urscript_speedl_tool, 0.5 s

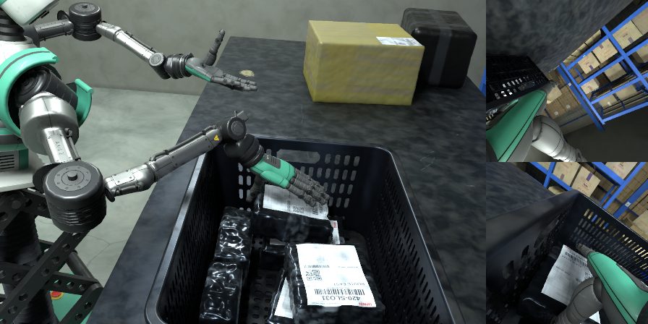R 110 619 915, 9 99 10, 99 -8 -9, 96, tips 16 -20 120, 27 144 97, 4 153 102, -17 144 97, -36 121 88. L -3 375 1236, 67 -72 -21, -66 -70 28, 96, tips 15 12 123, 27 -144 97, 4 -154 102, -18 -145 97, -35 -118 92. Camera 747, 2 50 87, 100 -4 0

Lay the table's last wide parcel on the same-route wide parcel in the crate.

speedl(in_tool([-0.015, 0.042, 0.010, -0.09, 0.06, 0.04]), a=5) # right
rq_move(0) # right
set_thumb([0.000, 0.000, 0.000]) # right
set_index([0.000, 0.000, 0.000]) # right
set_middle([0.000, 0.000, 0.000]) # right
set_ring([0.000, 0.000, 0.000]) # right
set_little([0.000, 0.000, 0.000]) # right
speedl(in_tool([0.000, 0.000, 0.000, 0.00, 0.00, 0.00]), a=5) # left
rq_move(0) # left
set_thumb([0.000, 0.000, 0.000]) # left
set_index([0.000, 0.000, 0.000]) # left
set_middle([0.000, 0.000, 0.000]) # left
set_ring([0.000, 0.000, 0.000]) # left
set_little([0.000, 0.000, 0.000]) # left
